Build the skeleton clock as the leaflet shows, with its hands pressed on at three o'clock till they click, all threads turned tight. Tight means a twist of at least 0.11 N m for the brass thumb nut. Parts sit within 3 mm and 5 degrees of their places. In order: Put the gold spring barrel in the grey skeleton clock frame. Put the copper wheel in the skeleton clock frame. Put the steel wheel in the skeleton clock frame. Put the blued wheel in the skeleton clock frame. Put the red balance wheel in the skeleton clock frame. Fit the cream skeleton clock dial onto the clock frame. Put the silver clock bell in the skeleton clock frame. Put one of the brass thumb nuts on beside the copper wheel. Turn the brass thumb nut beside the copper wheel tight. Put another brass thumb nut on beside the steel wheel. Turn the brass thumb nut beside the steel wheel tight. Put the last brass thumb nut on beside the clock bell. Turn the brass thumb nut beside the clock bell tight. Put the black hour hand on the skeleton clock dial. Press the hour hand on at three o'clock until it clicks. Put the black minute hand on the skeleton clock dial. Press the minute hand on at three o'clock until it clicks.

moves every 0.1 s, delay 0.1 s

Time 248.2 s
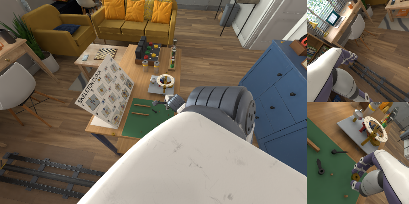C555 R524671357500600500498500600013t515532624i524560626m506560626r490541557l478541551e577622268 L381563276500600500578500438096t515512623i521394624m504394625r487393622l472396602e376544186 E448555

hold
R500492502500498500500e508496507
R500477506500493500500
R501465516500488500500
R502463529500486500500
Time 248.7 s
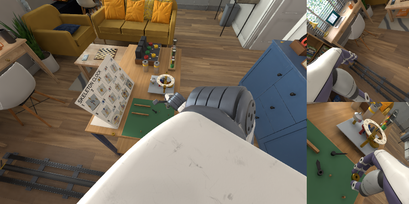C555 R524667358500600500494500600013t515532624i524560626m506560626r490543556l478542551e581621271 L381563276500600500578500438096t515512623i521394624m504394625r487393622l472396602e376544186 E448555

R502468541500485500500
R503476550499484500500
R503484554499483501500
R502490555500484501500
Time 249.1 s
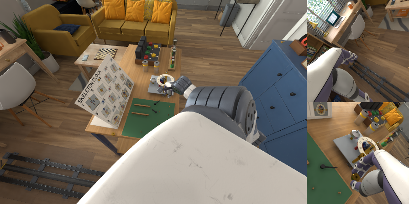C555 R524654373500600500474500596013t515532624i524560626m506560626r490543556l478542551e588613290 L381562276500600500578500438096t515512623i521394624m504394625r487393622l472396602e376544186 E448555

R502494555501484500500
R503497555501484500500
R503499555500484500500
R503500556500484500500
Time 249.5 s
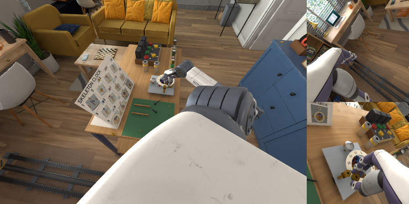C555 R525651395500600500452500588013t515532624i524560626m506560626r490543556l478542551e590603311 L381562276500600500578500438096t515512623i521394624m504394625r487393622l472396602e376544186 E448555

R502501556500484500500
R503502556501484501500
R503502553501485501500
R504504547501486500500
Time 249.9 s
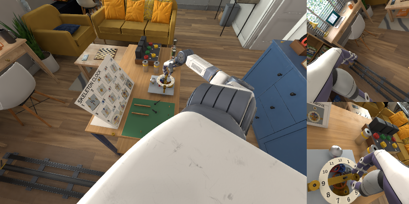C555 R526651418500600499433501575013t515532624i524560626m506560626r490543556l478542551e582594330 L381562276500600500578500438096t515512623i521394624m504394625r487393622l472396602e376544186 E448555

R502506536501489500500
R501509524501492500500
R500508512
R500505504500498499500
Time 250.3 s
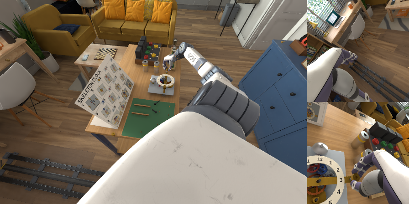C555 R528654433499600500422500563013t515532624i524560626m506560626r490543556l478542551e566593342 L381563276500600500578500438096t515512623i521394624m504394625r487393622l472396602e376544186 E448555

R501501501
hold
hold
R500503500
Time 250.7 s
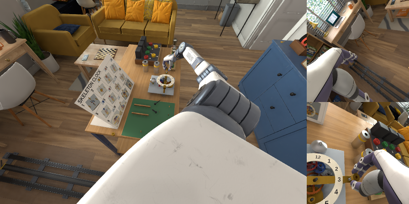C555 R528655435500600500421500562013t515532624i524560626m506560626r490543556l478542551e563593344 L381562276500600500578500438096t515512623i521394624m504394625r487393622l472396602e376544186 E448555

R500505499
R500507499
R500506499
R499506500
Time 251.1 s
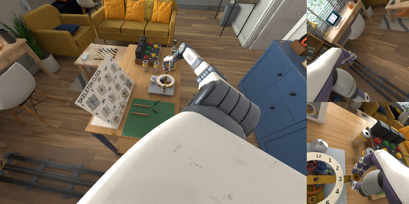C555 R528656434500600500421500562013t515532624i524560626m506560626r490543556l478542551e563594343 L381563276500600500578500438096t515512623i521394624m504394625r487393622l472396602e376544186 E448555

R500505500
R500504500
hold
hold
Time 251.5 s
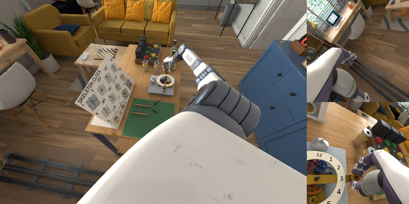C555 R528658434500600500421500562013t515533624i524560626m506560626r490543556l478542551e562595343 L381563276500600500578500438096t515512623i521394624m504394625r487393622l472396602e376544186 E448555

hold
R500501500t501513496i498491497m500493496
R499502501500501500500t502516495i498490497m500492496
R499502501500504500500
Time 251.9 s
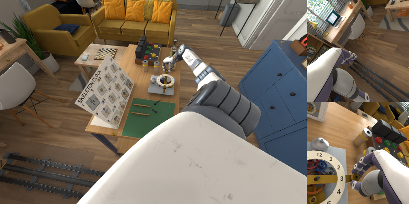C555 R527659434500600500421500562013t515533624i524560626m506560625r490543556l478542551e562595344 L381563276500600500578500438096t515512623i521394624m504394625r487393622l472396602e376544186 E448555

R500501501500508500500i498490496
R501501501500519500500t502517495
R500501501500529500500
R499501500500536500500e513511485
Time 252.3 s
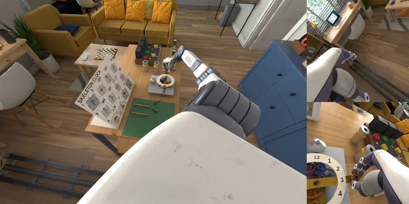C555 R527659435500600499430501572012t515532624i524560625m506559625r490543556l478542551e564596342 L381563276500600500578500438096t515512623i521394624m504394625r487393622l472396602e376544186 E448555

R499501500500539500500e499522483
R500501500500542501500
R500501501500546500500e481522491
R500500501500551500500
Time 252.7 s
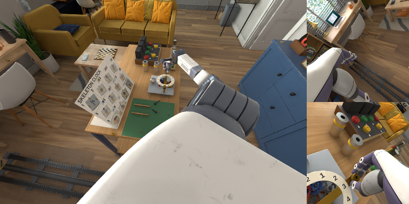C555 R527659435500600499475501597012t515532625i524559625m506559625r490543556l478542551e565602336 L381562276500600500578500438096t515512623i521394624m504394625r487393622l472396602e376544186 E448555

R500500501500555500500
R500501501500558500500
R500500501500560499500
R500500501500559499500t502518494i498492498m500494497
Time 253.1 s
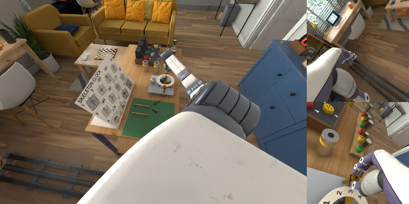C555 R527659435499600500547501588013t514531625i524559625m506559625r490543556l478542551e551609337 L381562276500600500578500438096t515512623i521394624m504394625r487393622l472396602e376544187 E448555

R500500501500551499500
R500500501499542499500
R500500500499525499500
R500500500499511500500t505519494i499493497
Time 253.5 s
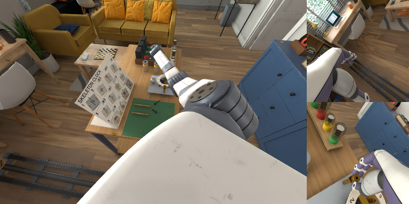C555 R527659435500600501593500536013t512531625i523558625m506560625r490543556l478542551e529601346 L381563276500600500578500438096t515512623i521394624m504394625r487393622l472396602e377544187 E448555

hold
R501500500
hold
Rt503510498i499496499m500496499
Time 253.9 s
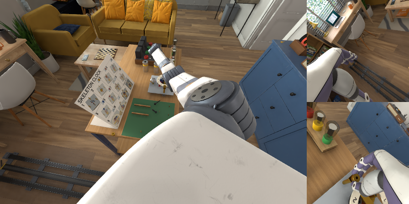C555 R527659435500600501596500527013t513532624i523559625m506560625r490543556l478542551e525598348 L381562276500600500578500438096t515512623i521394624m504394625r487393622l472396602e376544186 E448555

Rt500501500i500499500m500499500
Rt500498500i500502500m500502500
R500500500t500497500i500504500m500504500
R500500500t500497500i500504500m500504500
hold
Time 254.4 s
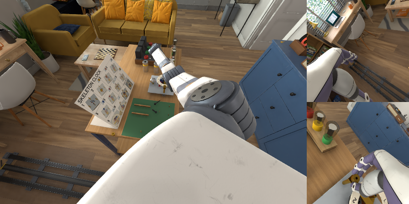C555 R527659435500600500596500527018t513529625i524561625m506562625r490543556l478542551e525598348 L381562276500600500578500438096t515512623i521394624m504394625r487393622l472396602e376544186 E448555

Rt501499500i500502500r500498502l500499502
Rt502500500r500499504l501497503
R500499500t502501500i500501500m500501500r500497504l500498505
R502498501i500501500r500499505
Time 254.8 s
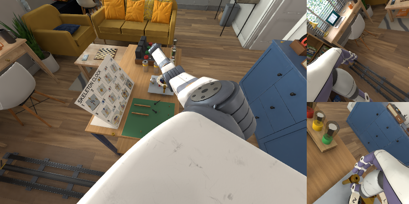C555 R527659435500600500596500527022t514527625i524564625m506565625r490542558l478540553e525598348 L381563276500600500578500438096t515512623i521394624m504394625r487393622l472396602e376544186 E448555

R503498503500497500500r500500504l500500502
R503499508500493500500r500500504l501500502
R505499511500489500500t501502499r500500502
R508499512500487500500r500500502l501500502
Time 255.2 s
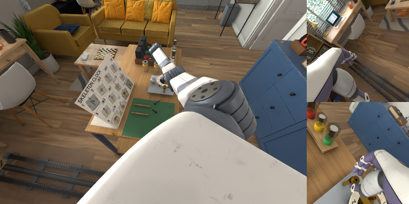C555 R528658436500600500595500531025t514526625i524565625m506565625r490541564l478539557e526598348 L381563276500600500578500438096t515512623i521394624m504394625r487393622l472396602e376544186 E448555

R511500510500487500500t501504499
R514500507500487500500t500506499l500500501
R514500502500487500500t498508498
R512501497500487499500
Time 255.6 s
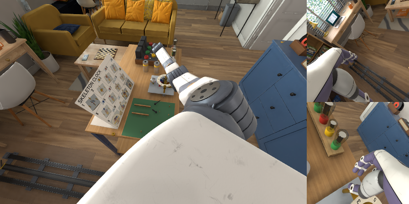C555 R531658440499600500588501547026t518525625i524565625m506565625r490541565l479539559e531599348 L381563276500600500578500438096t515512623i521394624m504394625r487393622l472396602e377544186 E448555

R509500493500487499500t494506498
R502500490500487500500t496501500
R496500489500487501500t499498501
R491501490500487500500t501497501
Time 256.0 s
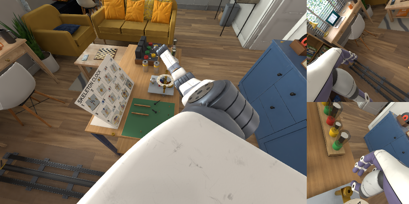C555 R534658438500600500578500562019t514532623i524565625m506565625r490541565l479539559e540605343 L381562276500600500578500438096t515512623i521394624m504394625r487393622l472396602e376544186 E448555

R487501493500487500500t501495501e514507491
R485501496500487501500t502493502
R485501500500487501500t503491502
R485501505500487501500t506491502
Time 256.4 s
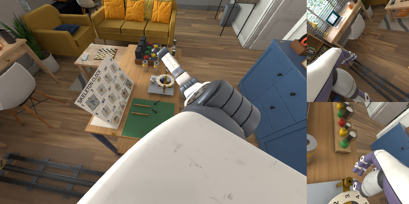C555 R531658435500600500565500576018t511533623i524565625m506565625r490541565l479539559e546608339 L380562276500600500578500438096t515512623i521394624m504394625r487393622l472396602e376544186 E448555

R488501510500488500500t507495501
R494501514500488500500t505499501
R500501514500487500500t501502500
R505499513500487500500t499504499
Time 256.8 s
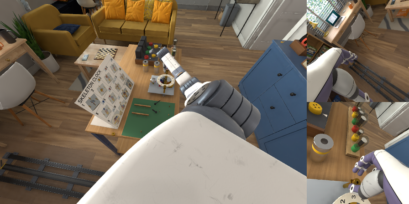C555 R527659438500600500551500586027t517523625i524565625m506565625r490541565l479539559e546607339 L381563276500600500578500438096t515512623i521394624m504394625r487393622l472396602e377544186 E448555

R508499511501487500500t497505499
R510499509501487500500t496507499
R511501503500488500500t494506499
R511501497500488500500t492506499
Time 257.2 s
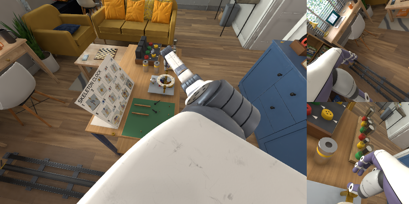C555 R528658443500600500534500594025t520526625i524565625m506565625r490541565l479539559e548605341 L381563276500600500578500438096t515512623i521394624m504394625r487393622l472396602e377544186 E448555

R508501491500487500500
R503500487500486500500t497500499
R498500486500487500500t500497500
R494500487500487500500
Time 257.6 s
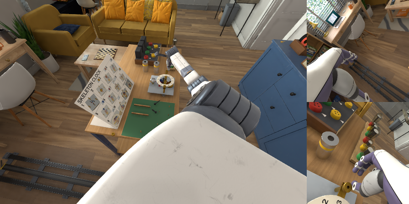C555 R531659440500600500517500599018t512533624i524565625m506565625r490541565l479539559e555605338 L380562276500600500578500438096t515512623i521394624m504394625r487393622l472396602e376544186 E448555

R490501490500487500500t502495501
R488500494500487500500t504495501
R486500498500488500500t506496501
R486500503500488501500
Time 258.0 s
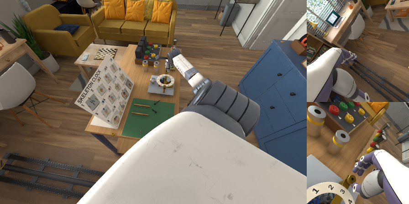C555 R528659436500600500499500600023t510528624i524565625m506565625r490541565l479539559e560606335 L380562276500600500578500438096t515512623i521394624m504394625r487393622l472396602e376544186 E448555

R488500508500487501500t506501501
R492500513500487500500t504504500
R496500515500488500500t502506500
R500500514500488500500t499507499
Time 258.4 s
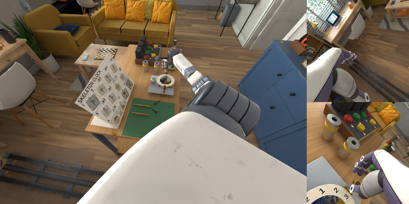C555 R523659439500600500481500598028t518523625i524565625m506565625r490541565l479539559e559604338 L381563276500600500578500438096t515512623i521394624m504394625r487393622l472396602e376544187 E448555

R504500511500487500500
R508500507500487500500t495505499
R510501501500487500500t496501499
R510501495500487500500t496500500
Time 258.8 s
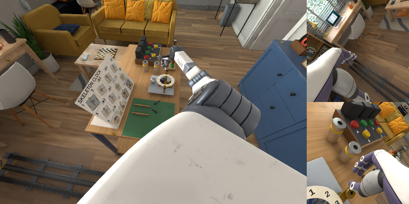C555 R524659443500600500464500593020t518531624i524565625m506565625r490541565l479539559e555600343 L381563276500600500578500438096t515512623i521394624m504394625r487393622l472396602e376544186 E448555

R509501490500487500500t497498500
R506501486500487500500t498496501
R503501484500487500500t500493501
R500501483499487500500t502492502
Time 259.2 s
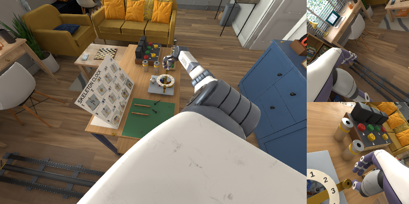C555 R527659440500600500448500585016t512535623i524565625m506565625r490541565l479539559e559599341 L381563276500600500578500438096t515512623i521394624m504394625r487393622l472396602e376544186 E448555

R497501486499490500500t504492502
R497500492500494500500
Rt502500500
Rt500502499l500500501
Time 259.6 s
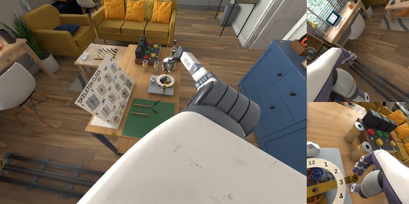C555 R527659435500600500436500577025t515526625i524565625m506565625r490541565l479539559e562600340 L381562276500600500578500438096t515512623i521394624m504394625r487393622l472396602e376544186 E448555

hold
R500500501r500500501
R495499500
R490499501
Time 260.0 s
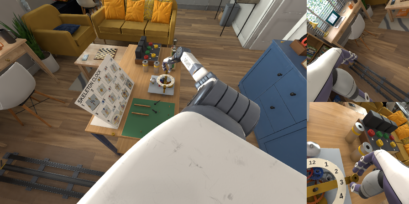C555 R527659435500600500436500577023t515528624i524565625m506565625r490541566l478539560e562600339 L381562276500600500578500438096t515512623i521394624m504394625r487393622l472396602e376544186 E448555

R487499503t500501500
R487500506
R488500510t502507500
R491500514t501510499
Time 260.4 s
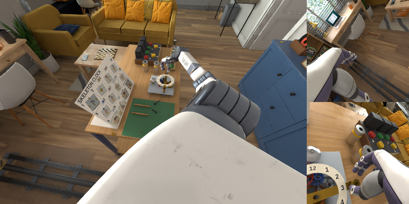C555 R523659436500600500436500577030t514521625i524565625m506565625r490541566l478539560e559600341 L381562276500600500578500438096t515512623i521394624m504394625r487393622l472396602e376544187 E448555

R496501516t499514498
R502501516t495514498
R508501511t492510498
R511500505t496502499
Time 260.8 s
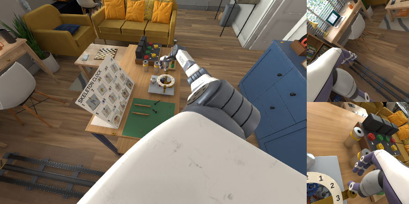C555 R521659441500600500436500577020t518531624i524565625m506565625r490541566l478539560e553598345 L381563276500600500578500438096t515512623i521394624m504394625r487393622l472396602e377544187 E448555

R513499498t499496500
R513499494t501495501
R510500490t501495501
R506501488t501494501
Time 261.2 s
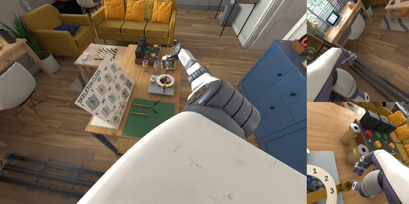C555 R526658441500600500436500577017t514533623i524565625m506565625r490541566l478539560e555597345 L381562276500600500578500438096t515512623i521394624m504394625r487393622l472396602e376544186 E448555

R502501487t502493502
R497501487t504493502
R492500490t505495501
R489500494t504498500
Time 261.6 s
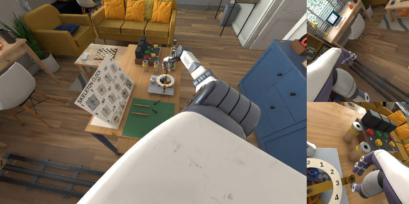C555 R527659437500600500436500577024t513526625i524565625m506565625r490541566l478539560e560599341 L380562276500600500578500438096t515512623i521394624m504394625r487393622l472396602e376544186 E448555

R488500501t502500500
R488501505t501502500
R490501510t500504500
R492501513t499508499
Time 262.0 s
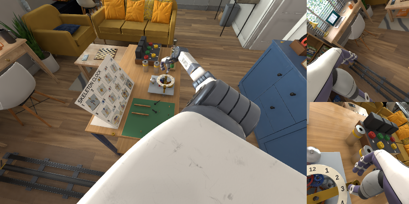C555 R523659436500600500436500577030t517521626i524565625m506565625r490541566l478539560e559600341 L381562276500600500578500438096t515512623i521394624m504394625r487393622l472396602e376544186 E448555

R497500515t497510498
R502500515t495511498
R508500511t492509498
R513500506t492506499
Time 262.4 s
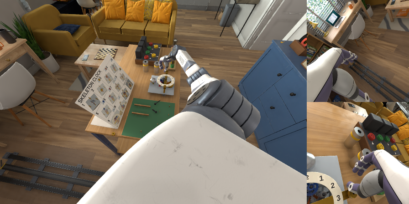C555 R521659441500600500436500577023t521528624i524565625m506565625r490541566l478539560e553598345 L381563276500600500578500438096t515512623i521394624m504394625r487393622l472396602e377544187 E448555

R514500499500500500500t497500500
R513500494t500497501
R509500490t501496501
R506501487t502495501
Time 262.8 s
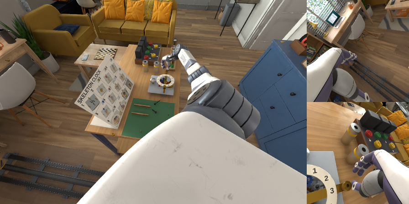C555 R526659441500600500436500577017t513533623i524565625m506565625r490541566l478539560e554597345 L381562276500600500578500438096t515512623i521394624m504394625r487393622l472396602e376544186 E448555

R502501487t503493501
R498501487t504493501
R492500490t505496501
R489500494t504499500
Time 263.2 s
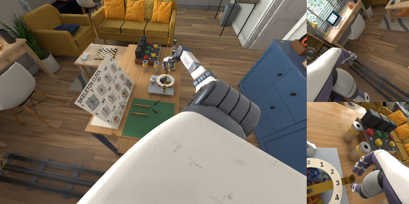C555 R527659436500600500436500577024t513527624i524565625m506565625r490541566l478539560e560599341 L380562276500600500578500438096t515512623i521394624m504394625r487393622l472396602e376544186 E448555

R487500501
R488500506t501502500
R490500510t500504500
R493500513t499507499
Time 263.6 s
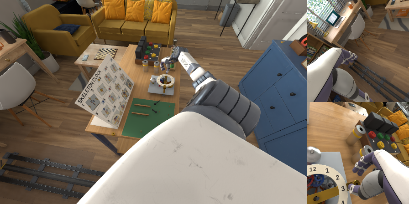C555 R523659436500600500436500577029t518521625i524565625m506565625r490541566l478539560e559600341 L381562276500600500578500438096t515512623i521394624m504394625r487393622l472396602e376544187 E448555

R497501515t497510499
R502501515t494510498
R508501511t492509498
R513501506t492505499
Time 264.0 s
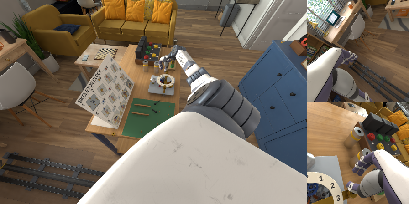C555 R521659441500600500436500577022t521528625i524565625m506565625r490541566l478539560e553598345 L381563276500600500578500438096t515512623i521394624m504394625r487393622l472396602e377544187 E448555

R514500499t497499500
R513499493t500497501
R510499490t501496501
R506501488t502495501
